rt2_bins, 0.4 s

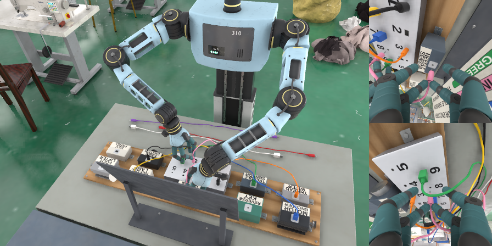R 403 -85 121, 10 40 -91, -97 26 0, 44, tips 18 -30 131, 19 30 132, -19 9 130, -19 -8 129. L 553 -18 151, -3 -44 -90, 96 25 -15, 44, tips 19 30 131, 19 -30 131, -19 -12 131, -19 6 128. Base. Camera 1119 225 1085, -65 -29 -70, -33 94 -7

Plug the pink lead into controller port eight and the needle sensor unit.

0 130 129 120 133 132 126 155 128 128 128 128 128 128 128 128 128 128 128 128 129 126 122 135 133 128 155 128 128 128 128 128 128 128 128 128 128 128 128 128 128 128
